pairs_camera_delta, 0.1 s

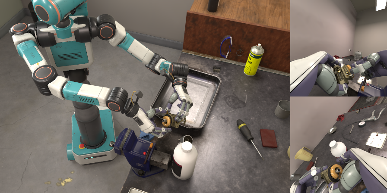R 81 101 1200, 82 -3 58, 20 95 -24, 64, tips 15 7 122, 24 85 123, 6 87 123, -8 29 71, -18 30 64. L 116 81 1226, -44 90 -2, -58 -26 77, 50, tips 15 -13 122, 24 -80 123, 6 -76 123, -8 -29 64, -17 -31 56. Camera 1174, -1 -66 -75

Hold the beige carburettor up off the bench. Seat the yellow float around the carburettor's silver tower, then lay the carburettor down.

R: position x=+1 y=+0 z=-1 rotation rx=+0.0 ry=+0.0 rz=-0.1 grip=-1 thumb thumb_x=+0 thumb_y=+1 thumb_z=+0 index index_x=+0 index_y=+0 index_z=+0 middle middle_x=+0 middle_y=-1 middle_z=+0 ring ring_x=-1 ring_y=+2 ring_z=+4 little little_x=+1 little_y=+0 little_z=+3 | L: position x=+1 y=-1 z=+0 rotation rx=+0.0 ry=-0.1 rz=-0.1 grip=-15 thumb thumb_x=+2 thumb_y=-19 thumb_z=-4 index index_x=-1 index_y=+11 index_z=-1 middle middle_x=+0 middle_y=+8 middle_z=-2 ring ring_x=+0 ring_y=+0 ring_z=-2 little little_x=+1 little_y=+0 little_z=+1
